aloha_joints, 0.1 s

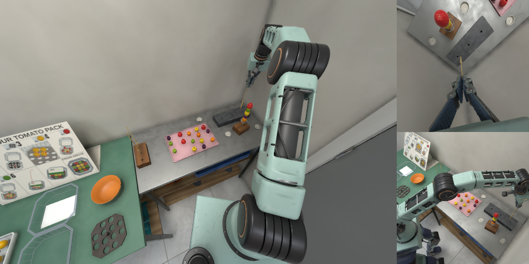R joints 6 50 2 52 0 64 -4, 745 -58 260, 25 0 -97, 1 100 0, 2. Torso joints 407. Camera -6 145 716, 60 8 -79, 14 -99 0
[0.101, 0.869, 0.030, 0.907, -0.007, 1.109, -0.075, 0.02, 0.407]

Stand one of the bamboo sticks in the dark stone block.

[0.117, 0.874, 0.032, 0.915, -0.004, 1.097, -0.092, 0.00, 0.407]
